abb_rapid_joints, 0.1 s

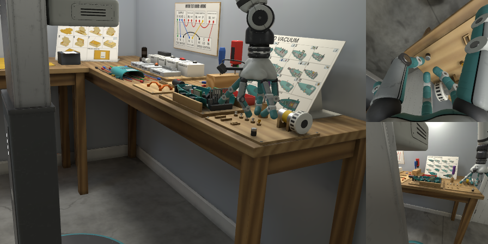R joints 46 54 92 -4 31 -44, 451 -423 928, 0 -5 -100, 100 3 0, 28, tips 0 -22 147, 113 -36 129, 13 18 147, -13 17 147, -113 -37 129. Torso joints 856. Base. Camera -221 -1229 1179, 46 84 -27, 88 -47 4
MoveAbsJ [46.4,54.4,92.1,-4.0,31.3,-44.5], vmax, fine, tool0;
g_MoveTo 27.8;
Set_thumb [0.0,-21.9,146.5];
Set_index [113.0,-36.5,129.1];
Set_middle [13.1,17.8,146.8];
Set_ring [-13.0,17.4,146.6];
Set_little [-112.7,-37.0,129.0];
Set_torso [855.7];
Set_base [0.0,0.0,0.0];

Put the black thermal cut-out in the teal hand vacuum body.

MoveAbsJ [46.4,55.0,91.9,-4.0,31.0,-44.5], vmax, fine, tool0;
g_MoveTo 27.7;
Set_thumb [0.0,-21.2,146.6];
Set_index [113.2,-36.4,129.4];
Set_middle [13.1,18.0,146.8];
Set_ring [-12.7,17.2,146.8];
Set_little [-112.6,-37.1,129.1];
Set_base [-0.1,-0.1,0.0];
